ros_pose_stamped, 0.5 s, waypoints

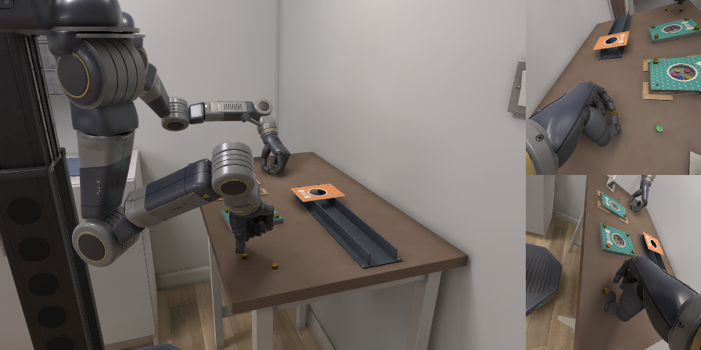R 303 -211 26, 0 0 -100, 46 89 0, 10, tips 18 29 107, 18 65 108, 7 44 74, -10 40 66, -21 39 59. L 495 253 -1, -28 -17 -94, -51 86 0, 0, tips 17 -35 106, 19 -56 108, 7 -43 68, -10 -40 61, -21 -40 55. Base. Camera 166 -839 416, 25 90 -34, 96 -27 -1
right_pose: {position: {x: 0.3031, y: -0.2114, z: 0.0258}, orientation: {x: 0.236, y: 0.972, z: -0.001, w: 0.003}}
right_gripper: {position: 0.0098}
right_thumb: {thumb_x: 0.0176, thumb_y: 0.0294, thumb_z: 0.1065}
right_index: {index_x: 0.0178, index_y: 0.0645, index_z: 0.1075}
right_middle: {middle_x: 0.0067, middle_y: 0.0440, middle_z: 0.0743}
right_ring: {ring_x: -0.0097, ring_y: 0.0403, ring_z: 0.0657}
right_little: {little_x: -0.0210, little_y: 0.0394, little_z: 0.0593}
left_pose: {position: {x: 0.4954, y: 0.2526, z: -0.0006}, orientation: {x: 0.260, y: -0.951, z: 0.044, w: 0.160}}
left_gripper: {position: 0.0002}
left_thumb: {thumb_x: 0.0174, thumb_y: -0.0346, thumb_z: 0.1060}
left_index: {index_x: 0.0192, index_y: -0.0562, index_z: 0.1082}
left_middle: {middle_x: 0.0066, middle_y: -0.0433, middle_z: 0.0677}
left_ring: {ring_x: -0.0099, ring_y: -0.0397, ring_z: 0.0605}
left_little: {little_x: -0.0211, little_y: -0.0395, little_z: 0.0549}
base: {forward: 0.0000, left: 0.0000, turn_left: 0.000}

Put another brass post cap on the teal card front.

right_pose: {position: {x: 0.3028, y: -0.2117, z: 0.0258}, orientation: {x: 0.235, y: 0.972, z: -0.001, w: 0.001}}
right_gripper: {position: 0.0093}
right_thumb: {thumb_x: 0.0176, thumb_y: 0.0295, thumb_z: 0.1058}
right_index: {index_x: 0.0177, index_y: 0.0643, index_z: 0.1074}
right_middle: {middle_x: 0.0066, middle_y: 0.0441, middle_z: 0.0740}
right_ring: {ring_x: -0.0097, ring_y: 0.0405, ring_z: 0.0655}
right_little: {little_x: -0.0212, little_y: 0.0392, little_z: 0.0594}
left_pose: {position: {x: 0.4966, y: 0.2534, z: 0.0077}, orientation: {x: 0.264, y: -0.965, z: 0.005, w: 0.015}}
left_gripper: {position: 0.0000}
left_thumb: {thumb_x: 0.0196, thumb_y: -0.0469, thumb_z: 0.0996}
left_index: {index_x: 0.0210, index_y: -0.0457, index_z: 0.1023}
left_middle: {middle_x: 0.0066, middle_y: -0.0438, middle_z: 0.0635}
left_ring: {ring_x: -0.0099, ring_y: -0.0410, ring_z: 0.0569}
left_little: {little_x: -0.0214, little_y: -0.0410, little_z: 0.0517}
base: {forward: 0.0001, left: -0.0001, turn_left: 0.000}
